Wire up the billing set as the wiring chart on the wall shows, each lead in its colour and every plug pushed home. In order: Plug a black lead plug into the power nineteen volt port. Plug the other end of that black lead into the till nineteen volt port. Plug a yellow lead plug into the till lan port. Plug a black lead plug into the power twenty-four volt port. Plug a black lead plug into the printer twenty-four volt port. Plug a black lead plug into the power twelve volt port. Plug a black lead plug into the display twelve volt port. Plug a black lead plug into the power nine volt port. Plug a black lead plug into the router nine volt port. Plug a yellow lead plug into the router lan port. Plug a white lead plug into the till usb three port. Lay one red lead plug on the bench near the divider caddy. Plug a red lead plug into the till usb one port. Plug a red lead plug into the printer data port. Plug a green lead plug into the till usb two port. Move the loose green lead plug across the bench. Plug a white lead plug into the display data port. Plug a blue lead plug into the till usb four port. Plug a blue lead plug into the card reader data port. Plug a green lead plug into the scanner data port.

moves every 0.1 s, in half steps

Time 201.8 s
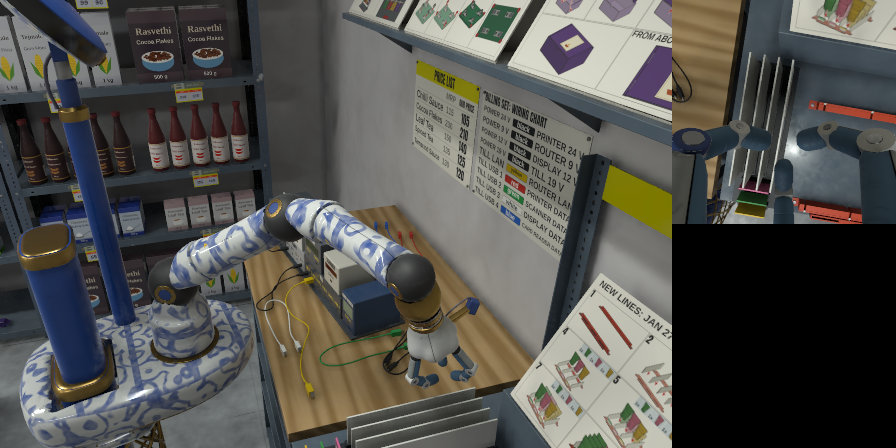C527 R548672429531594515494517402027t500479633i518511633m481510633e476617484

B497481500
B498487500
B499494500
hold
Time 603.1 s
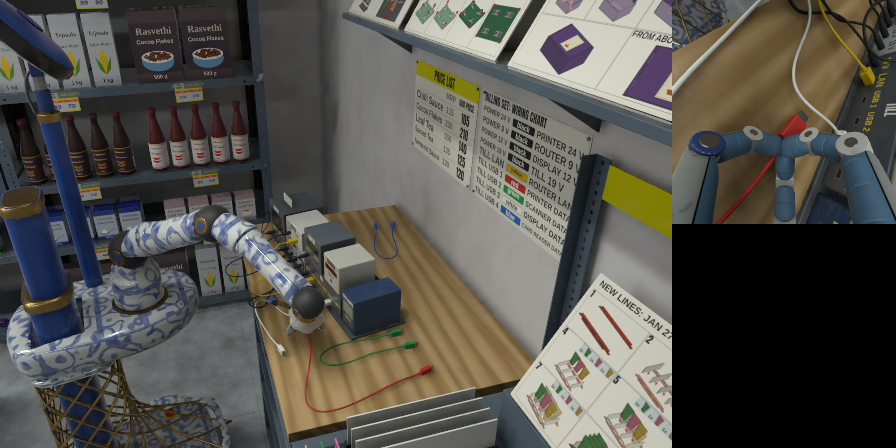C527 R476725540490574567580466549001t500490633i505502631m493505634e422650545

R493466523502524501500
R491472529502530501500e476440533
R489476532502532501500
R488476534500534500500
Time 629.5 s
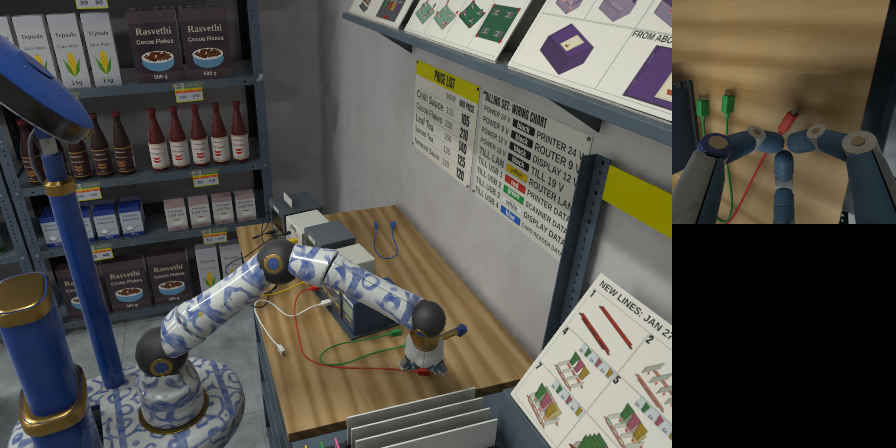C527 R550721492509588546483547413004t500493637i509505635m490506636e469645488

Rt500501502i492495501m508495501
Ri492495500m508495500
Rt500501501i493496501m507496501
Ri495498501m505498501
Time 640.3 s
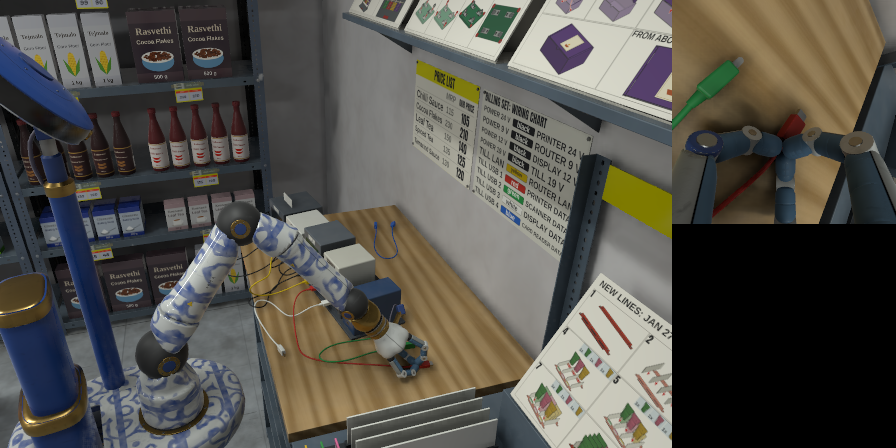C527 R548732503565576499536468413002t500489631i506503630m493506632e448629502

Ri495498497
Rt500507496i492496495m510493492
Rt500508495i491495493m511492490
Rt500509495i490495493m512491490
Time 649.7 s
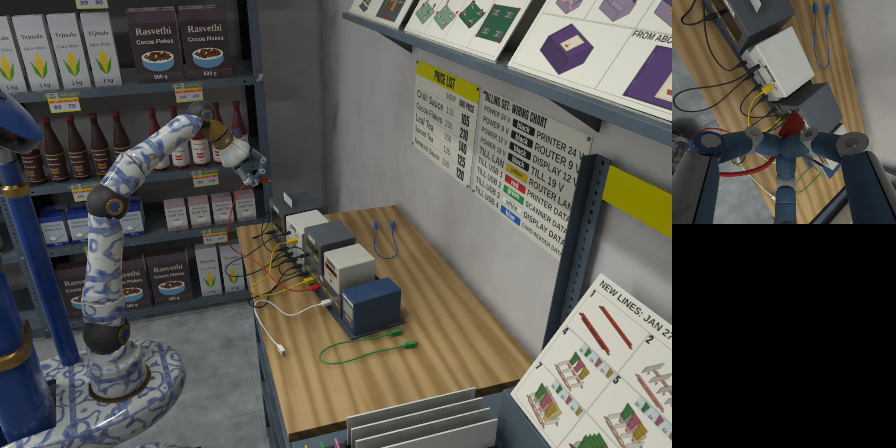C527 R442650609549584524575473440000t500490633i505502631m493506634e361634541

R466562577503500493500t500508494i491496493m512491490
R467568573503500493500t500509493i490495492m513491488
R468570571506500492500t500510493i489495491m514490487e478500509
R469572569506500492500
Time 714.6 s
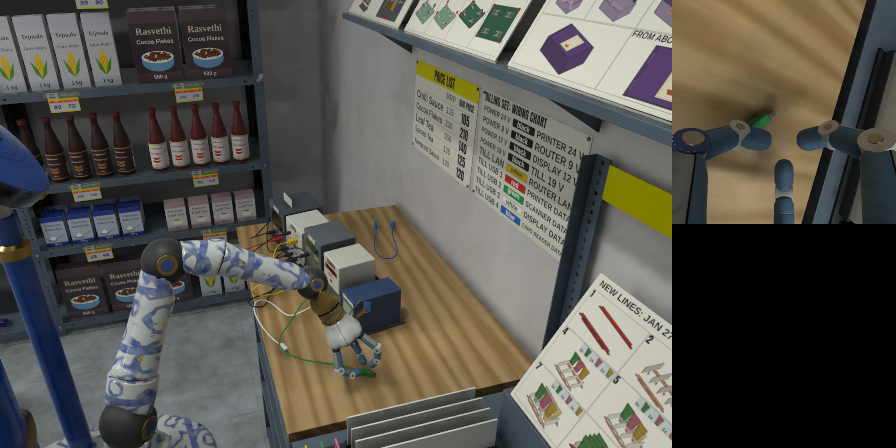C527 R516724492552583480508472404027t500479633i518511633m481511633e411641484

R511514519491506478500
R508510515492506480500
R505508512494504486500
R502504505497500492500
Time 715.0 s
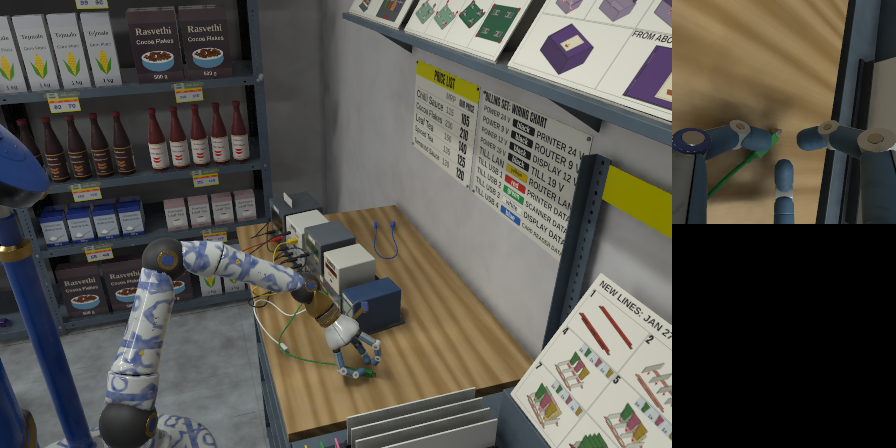C527 R518726495561575474501466406027t500479633i518511633m481511633e407647495

hold
R500500500
hold
R500502500
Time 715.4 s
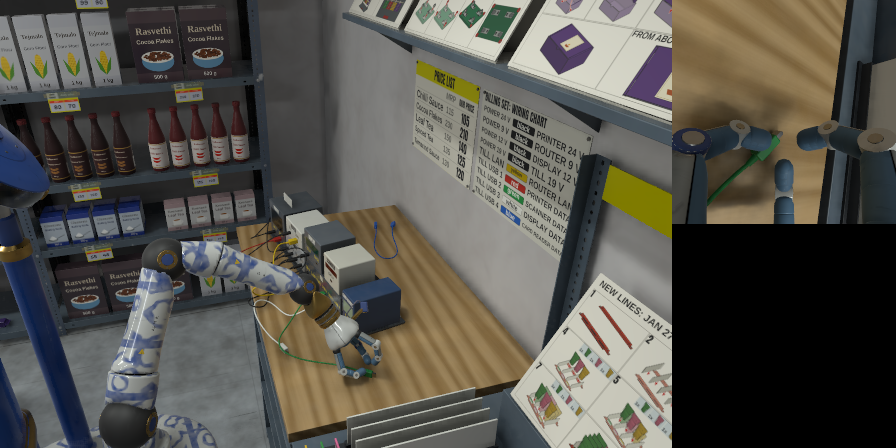C527 R519726496563573473500466406027t500479633i518511633m481511633e407647495

R500512500499502497500
R500522500
R498522499499500497500
R498516499
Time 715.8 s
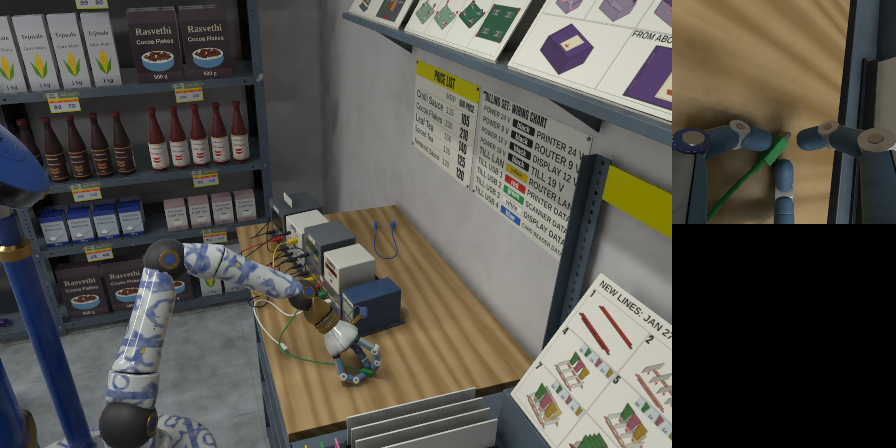C527 R518730496564572473499465406027t500479633i518511633m481511633e407649498

R500510500
hold
hold
R500502500t500505500i495497500m504497500
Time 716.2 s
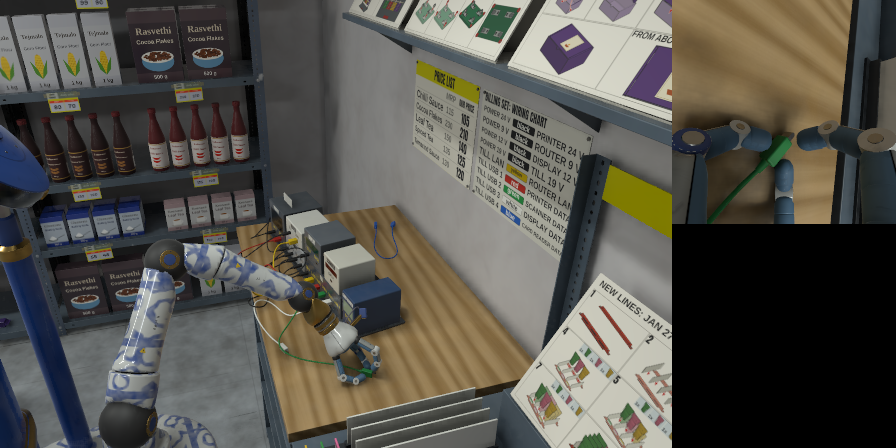C527 R518731496564572473499465406027t500479632i518511633m482511633e407650499

R498504499
Rt500505500m504497500
R500504500t500504501i495497500m504497500
R500504500i495497500m504497500
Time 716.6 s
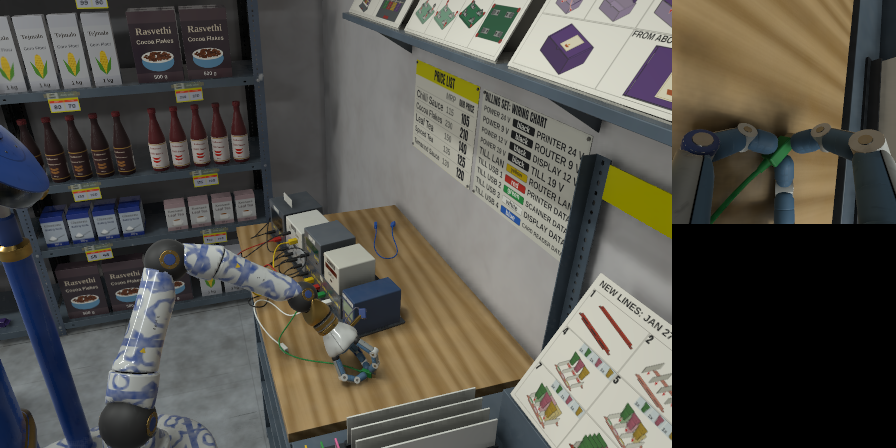C527 R518731496564572473499465406015t500485632i513508633m486508633e406650499

R498504499t500504500i495497500m504497500
Rt500500499i498499499m501499499
Rt500502498i495498497m503498497
Rt500503497i494497495m504497496
Ri494497496
hold
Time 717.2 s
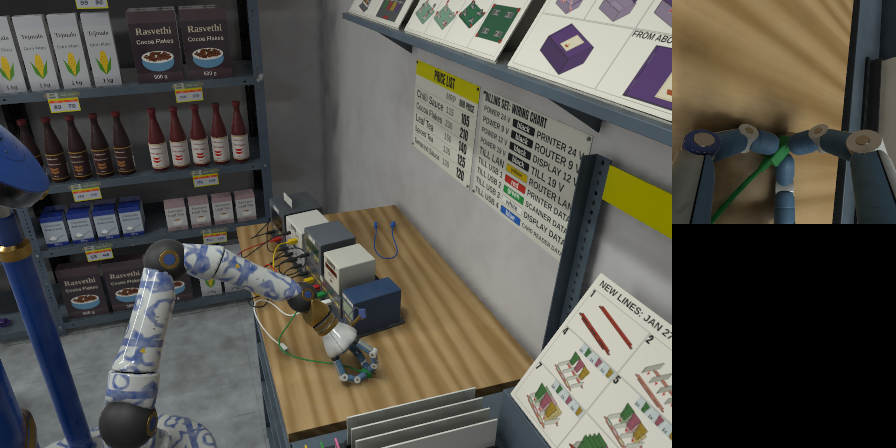C527 R518731496564572473499465406011t500486632i511506631m488508633e406650499

Rm505496496
Rt500504497i494497497
Rt500505497m506495495
R500502500
R498492499499500502500
R498478499501500503500t500504497i496498499
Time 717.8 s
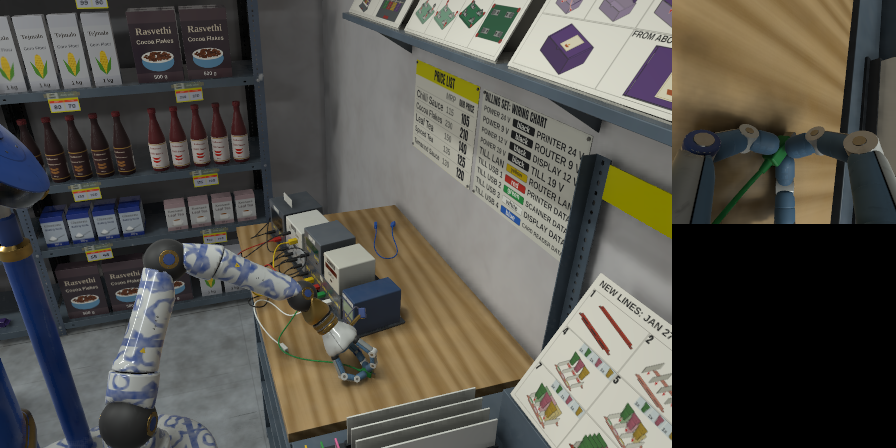C527 R518731496564572472499465406009t500486632i509505630m488508633e406650499

R497462496501500503500i500500501m505495496
R497450496502500505500t500503498i502501502m503496497
R495438497502498505500
R494428499503498508500
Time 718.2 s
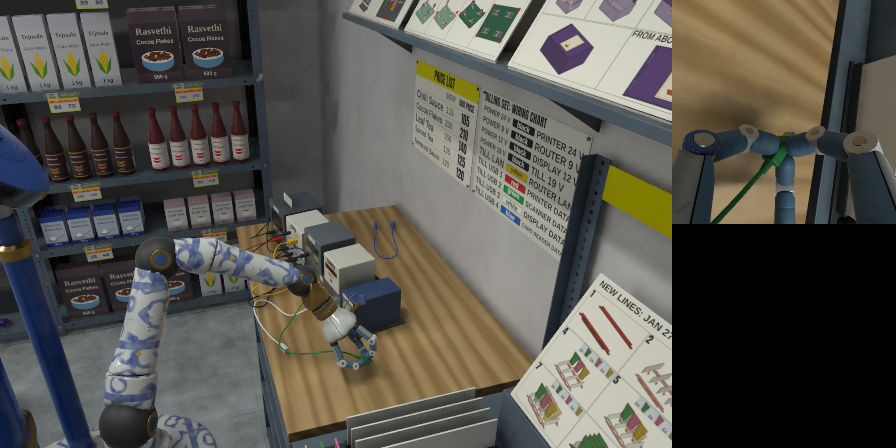C527 R517720496562574474501466406009t500486632i509505632m488508632e405644492

R493420501504496511500i498498498m503495497
R494414499504494511500i497498497m504495496
R498410499504492511500m504494496
R507414504504488511500t500504497i498499499
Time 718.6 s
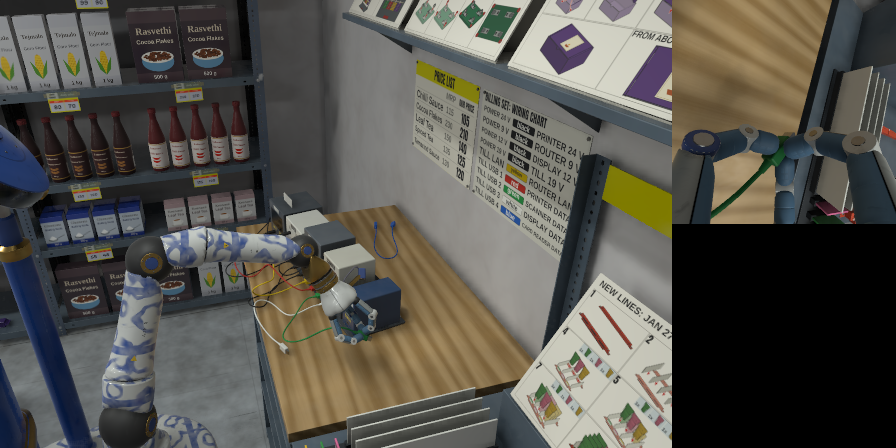C527 R516699496556580480509470405008t500486632i508504630m488507632e405638481

R534436508504480511500i499500500
R558464508503470508500
R571502510501466503500
R574532512500466496500
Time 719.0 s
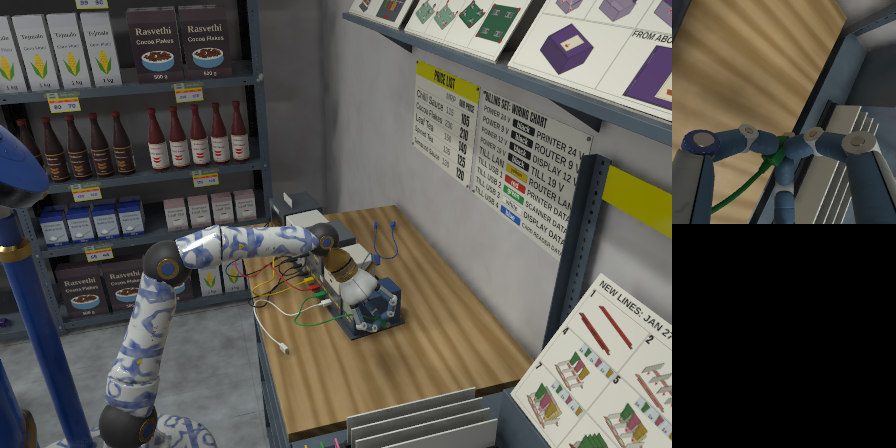C527 R526694498555583491528472408008t500486632i507504630m488507632e414639478

R567556513501468494500
R556568512502472492500
R548574510503476490500i500500501
R542574509503480490500
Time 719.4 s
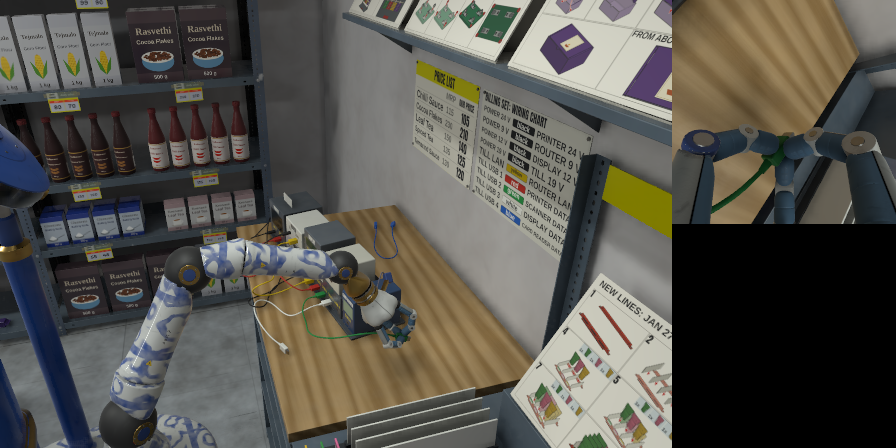C527 R540709501560580504546470417008t500486632i507504630m488507632e424643479

R537566507502482492500
R530556506501486494500
R522542504501488494500
R516532503502492496500
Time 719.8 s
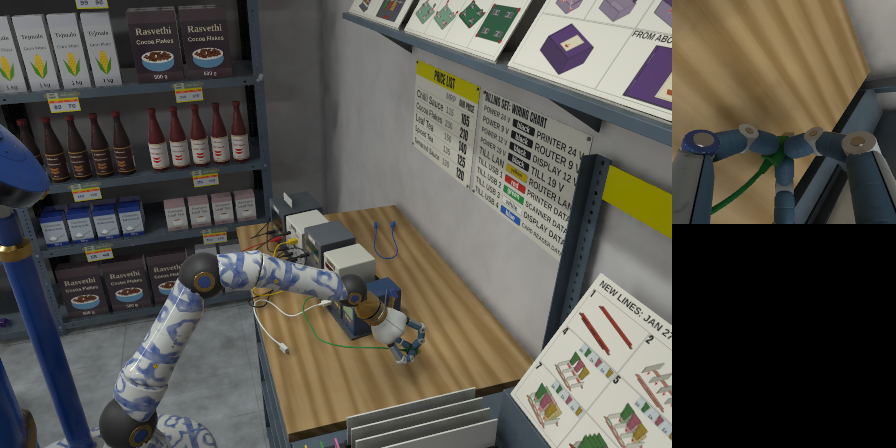C527 R546720503563577510553468422009t500486632i508505631m488507632e431647478

R508518502502496496500
R502506501501498498500t500503498i502501501m503496497
hold
hold
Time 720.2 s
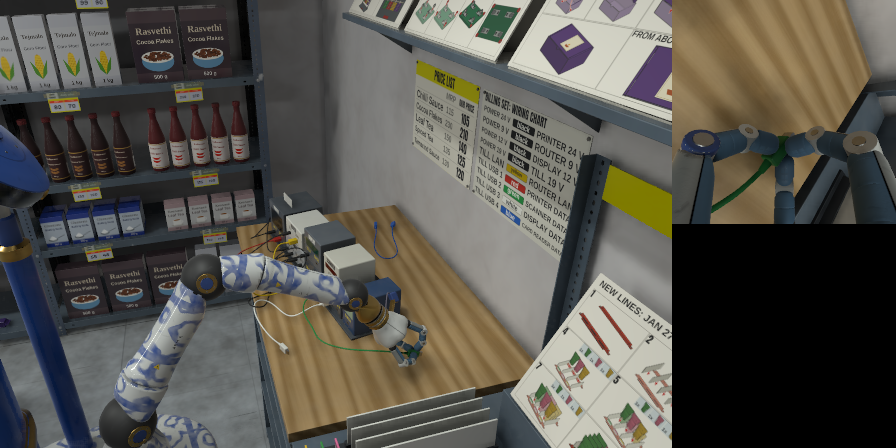C527 R547721503563577511554468422009t500486632i509505631m488507632e432647478

Rt500502498i500500499m502497498
R502508501501500498500
R504526500501500494500
R507538499503500490500t500502499
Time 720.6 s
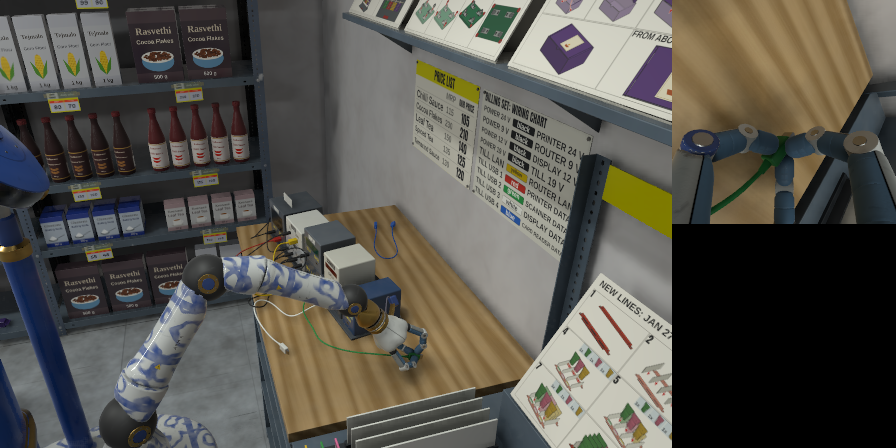C527 R548724503565575512553467422010t500486632i509505630m488507632e433648478

R506536501502500492500
R504530500501500494500
R502522501
R498514499
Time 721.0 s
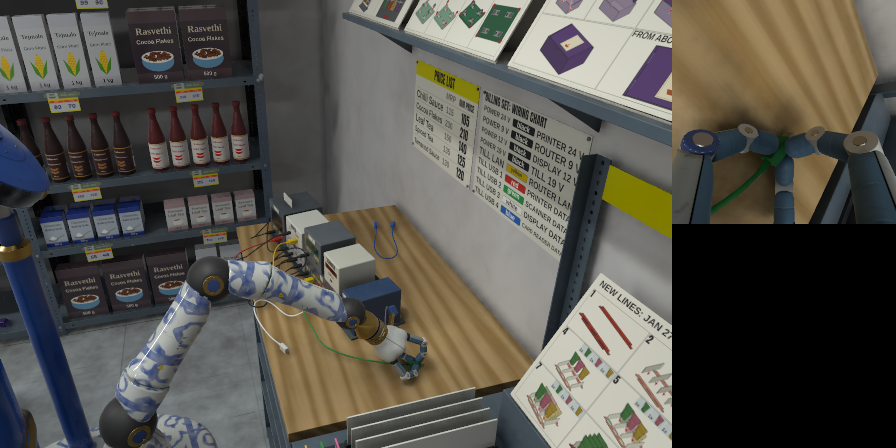C527 R549731503568572512551465422010t500486632i509505630m488507632e434649479

R500506500
R500502500i501500501
hold
Rt500503498i500500501
Rt500502499m501498499
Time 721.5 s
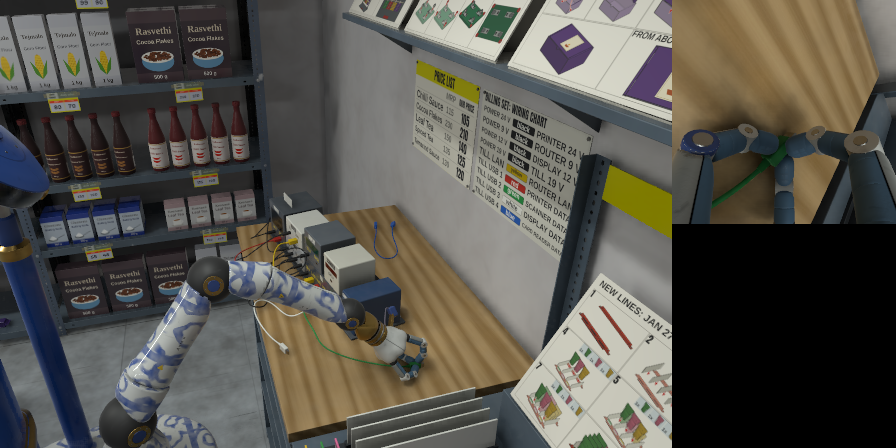C527 R549731503568572512551465422010t500486632i509505630m488507632e435650479

Rt500501500i499500500m500499500
Rt500499500i501500500m499500500
Rt500498500i502501500m498501500
Rt500497500m498502500
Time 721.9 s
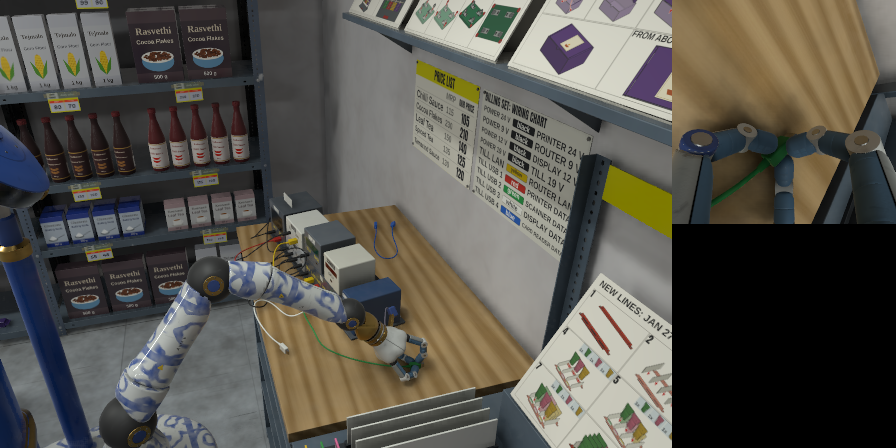C527 R549731503568572512551465422012t500485632i510506630m487508632e435650479

Rt500496500i503502500m497502500
Rt500493500i506504501m494503500
Rt500493500i506504501m496502500
Rt500493501i505503502m496502500
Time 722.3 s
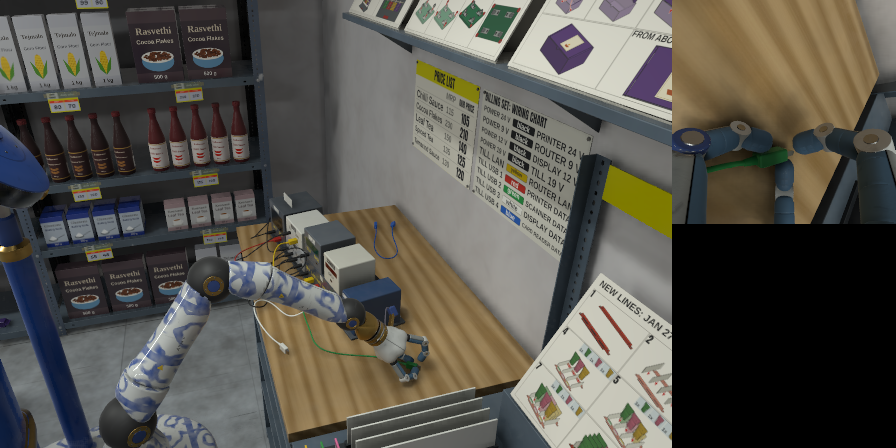C527 R549731503568572513551465422024t500479631i516509631m483511632e435650479

Ri503502501
R500500500t500496502i502501501
R499498502
R499490502m500499501
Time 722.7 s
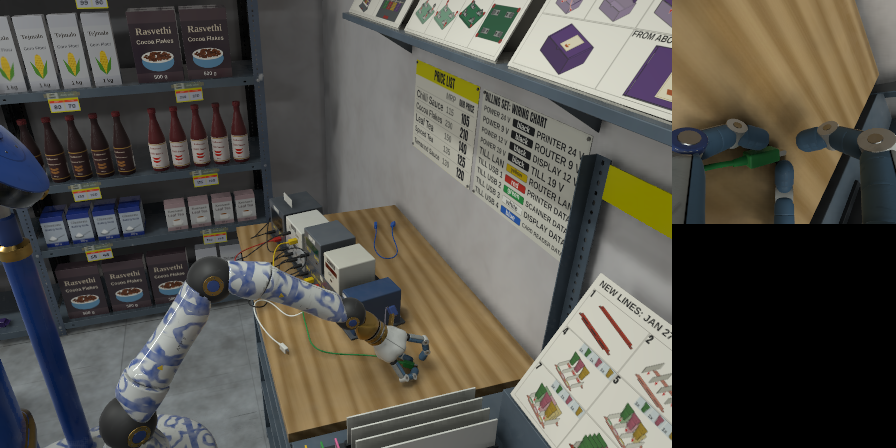C527 R548731503568572513552465422029t500476633i518511632m481511632e435649479

R500480500m501499500
R501470498t500502500
R500462500t500503500
R500464500t500503499
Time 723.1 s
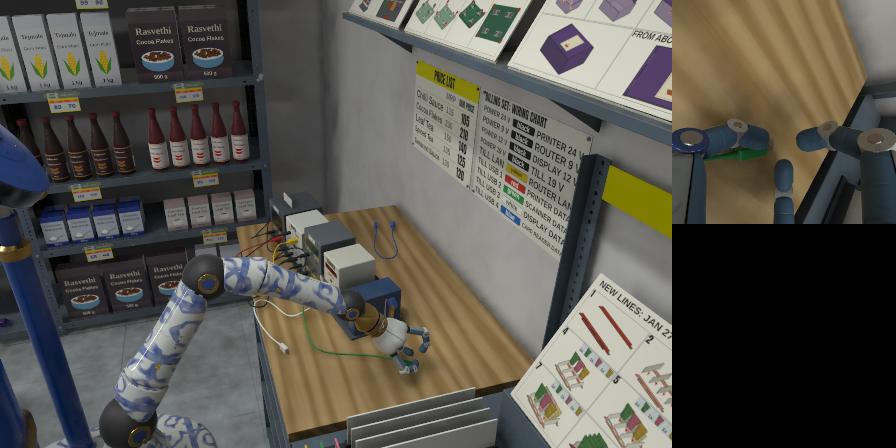C527 R549725503568572513551465422028t500477633i518511632m481511632e433648478

R500480500
hold
Rt500501500
hold
R495484497
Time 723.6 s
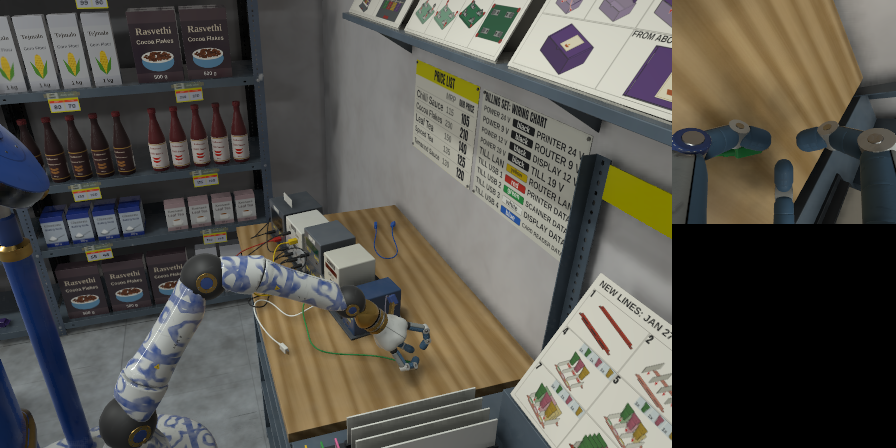C527 R549722503568572512551465422026t500479632i518511632m482511632e432647478

R481448489499502502500
R462428477500504504500
R444442464500506509500
R432458453498510513500
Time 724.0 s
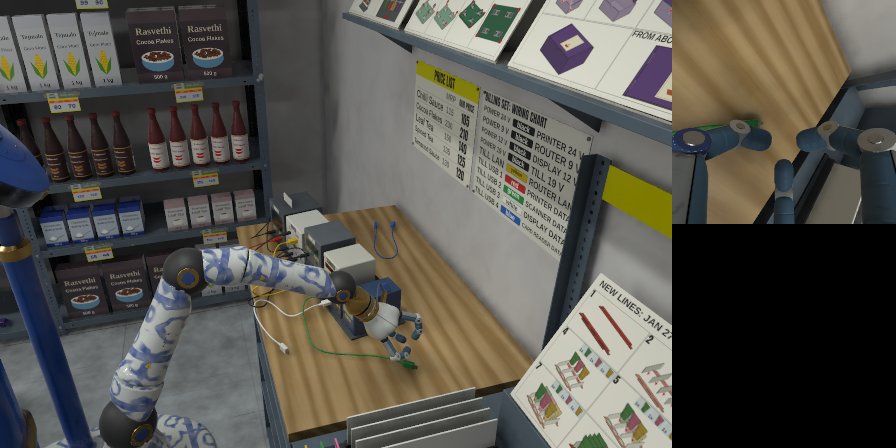C527 R541711498566574511551467420026t500479632i518511632m482510632e423641474

R424470450497512514500
R421476448497512516500
R422478446497512516500
R422478446498512517500
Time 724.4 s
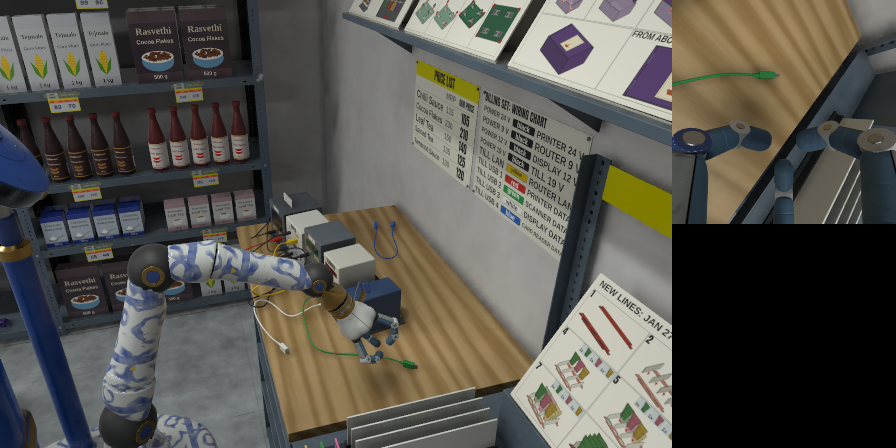C527 R524705487559581505547470417026t500479632i518511632m482510632e410634465

R422478444498514517500
R422478444498514517500
R423478447498512517500
R423478447498512517500
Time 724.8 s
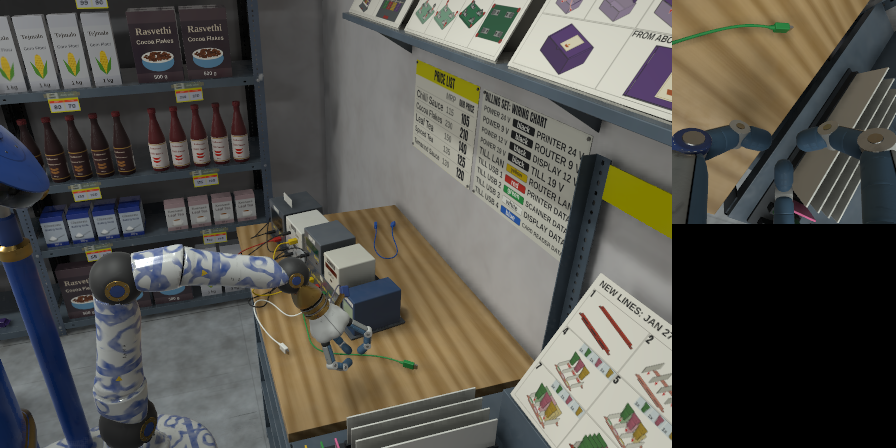C527 R506700475550587500542475413026t500479632i518511632m482510632e400630449

R422478446498512517500
R437482456498510513500
R468490478498506508500
hold
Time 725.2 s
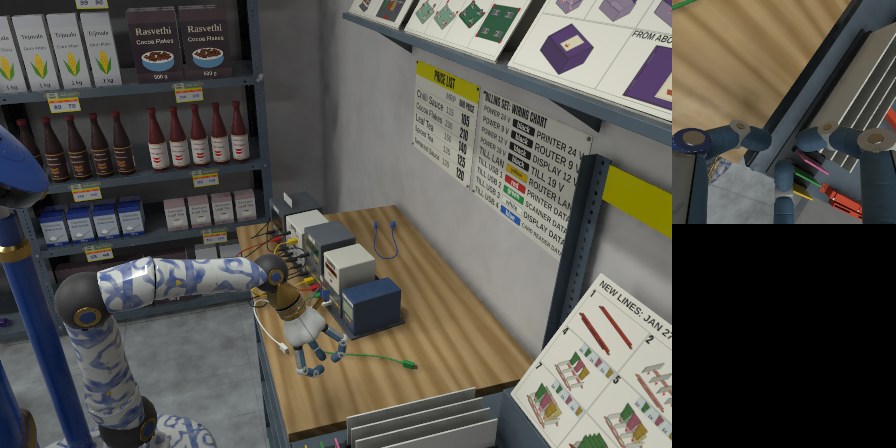C527 R494696467543590497539478410026t500479632i518511632m482510632e393630435

hold
hold
R500496500
R500484500e501486494
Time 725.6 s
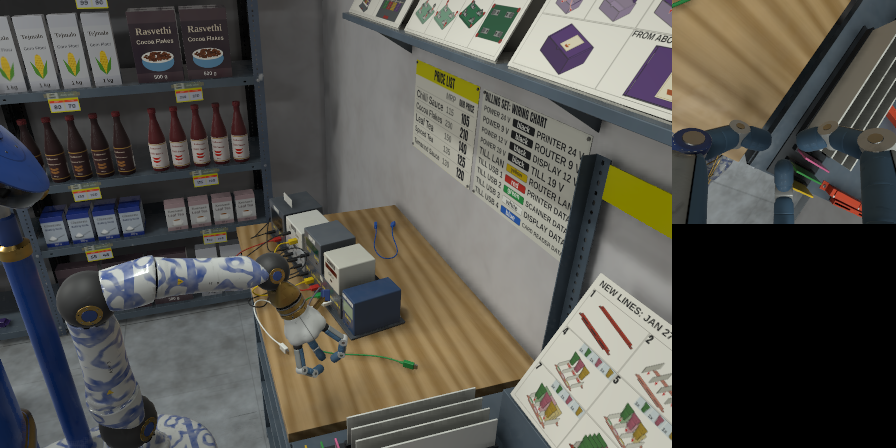C527 R493696467542591496539478410026t500479632i518511632m482510632e394630436

R500472500e501470494
R500466500e500464500
R500472500e497470501
hold
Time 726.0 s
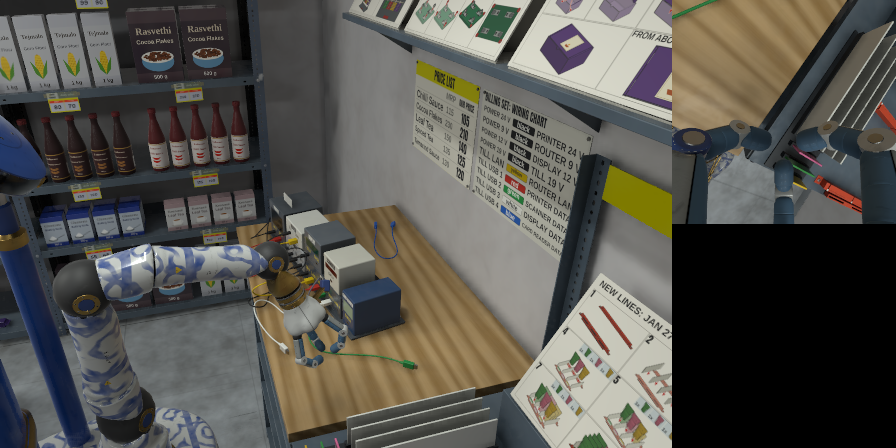C527 R493690467542591496539478410026t500479632i518511632m482510632e394623435

hold
hold
R500498500
hold
hold
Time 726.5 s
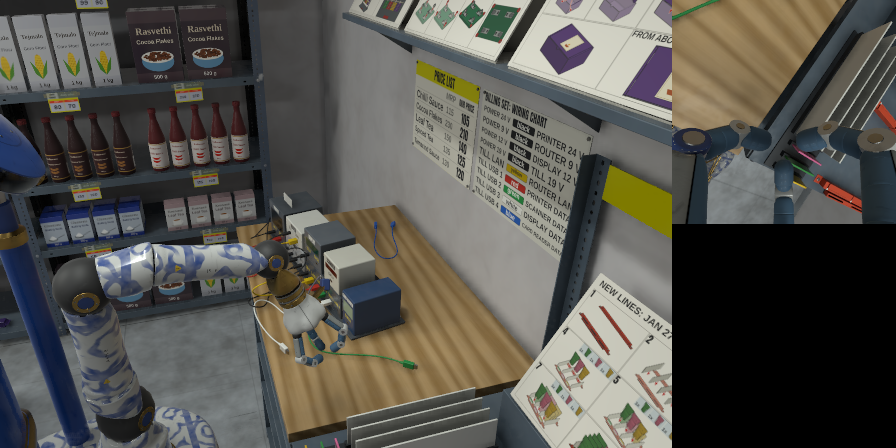C527 R493689467542591496539478410026t500479632i518511632m482510632e394623435

B500502500
B500507500
B501512500
B501518500
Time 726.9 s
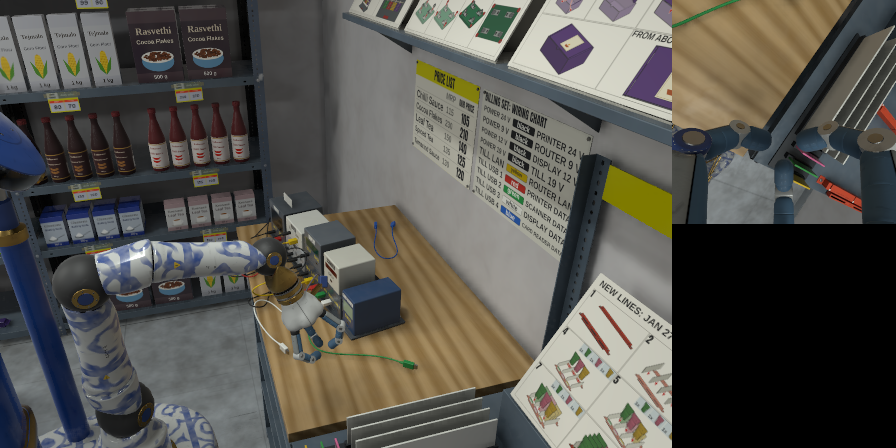C527 R492689471542591496539478410026t500479632i518511632m482510632e393623438

B501523500
B501528500
B502532500
B502536500
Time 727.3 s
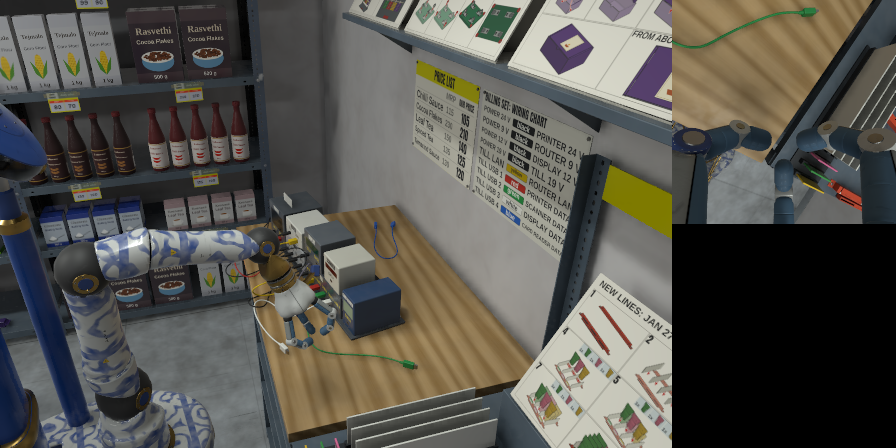C527 R487689482542591496539478410026t500479632i518511632m482510632e388623449

B502540500
B502544500
B503547500
B503550500
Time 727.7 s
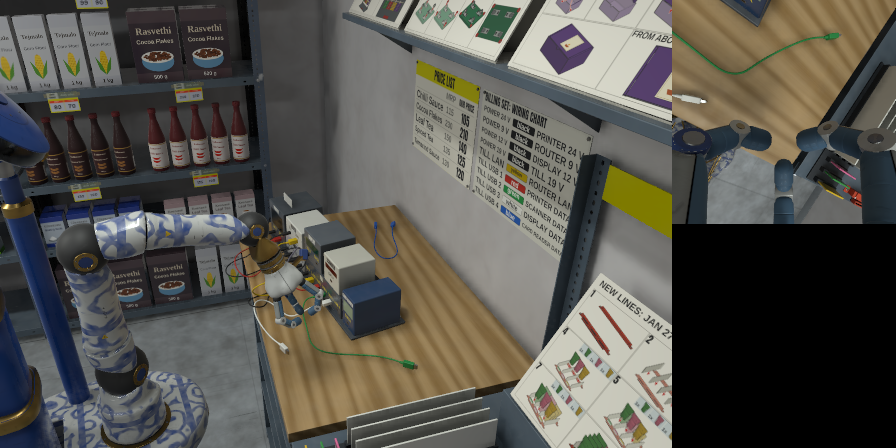C527 R479689501542591496539478410026t500479632i518511632m482510632e381623466

B503553500
B503555500
B503557500
B503558500
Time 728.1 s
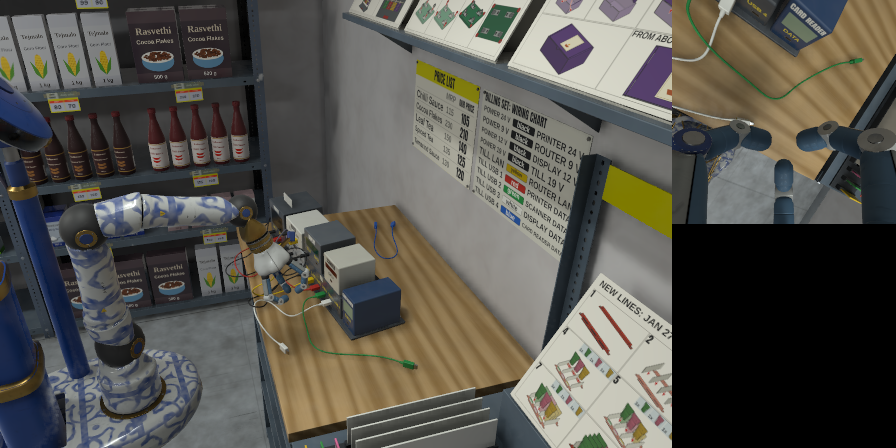C527 R470689524542591496539478410026t500479632i518511632m482510632e372623489

B503559501
B503559501
B503558500
B503557500
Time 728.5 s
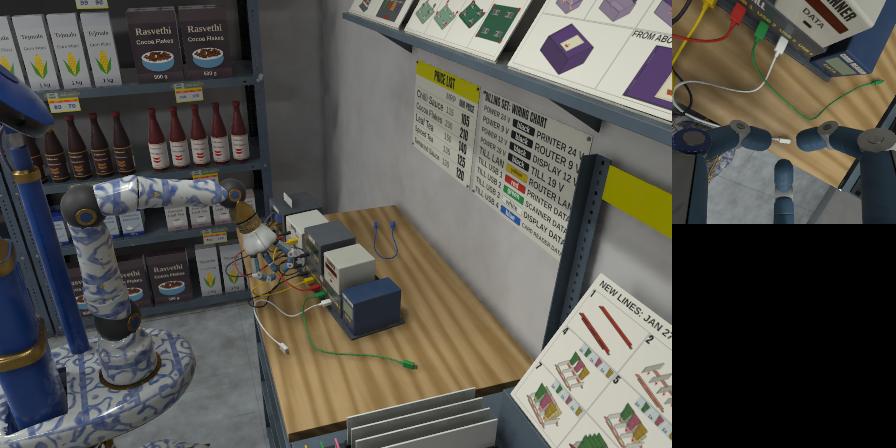C527 R460689548542591496539478410026t500479632i518511632m482510632e362623513

B503556500
B502555500
B502553500
B503549500
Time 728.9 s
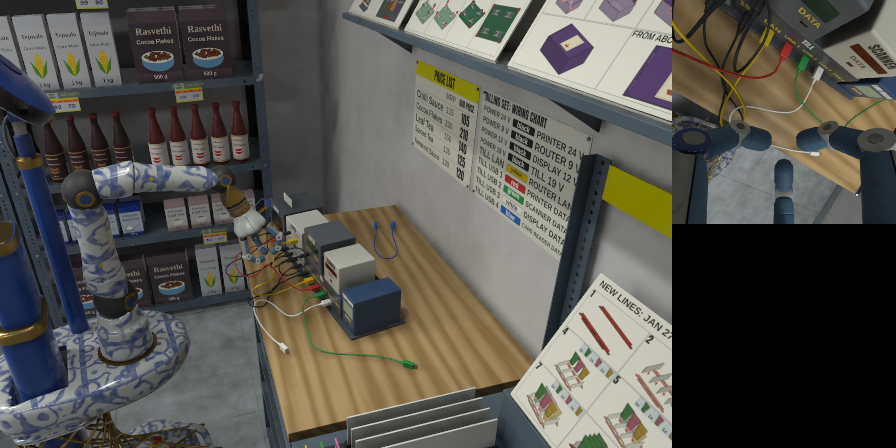C527 R450689570542591496539478410026t500479632i518511632m482510632e352623535

B503547500
B502544500
B502540500
B502536500
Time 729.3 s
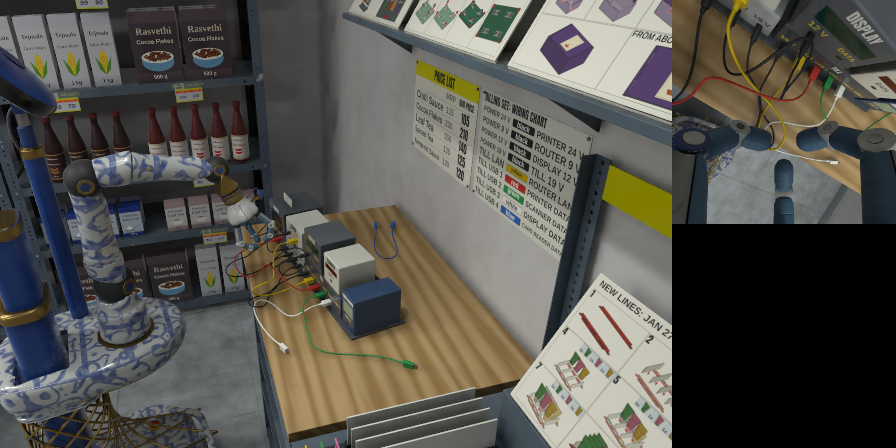C527 R443689587542591496539478410026t500479632i518511632m482510632e345623553

B502532500
B501527500
B501522500
B501518500
